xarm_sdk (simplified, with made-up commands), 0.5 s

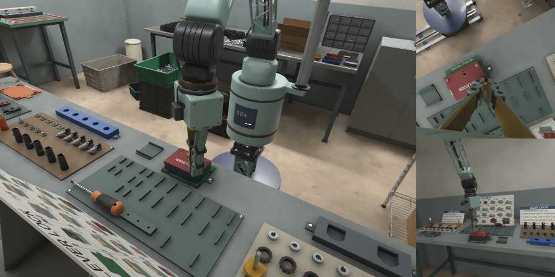R 778 120 914, 0 0 -100, 57 82 0, 7. Base. Camera 1242 420 1386, -72 -41 -56, -52 85 5
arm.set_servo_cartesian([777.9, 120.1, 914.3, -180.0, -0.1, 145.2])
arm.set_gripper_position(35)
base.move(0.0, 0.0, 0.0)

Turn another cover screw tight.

arm.set_servo_cartesian([777.9, 120.2, 914.4, -179.9, -0.1, 99.1])
arm.set_gripper_position(2)
base.move(0.0, 0.1, 0.0)
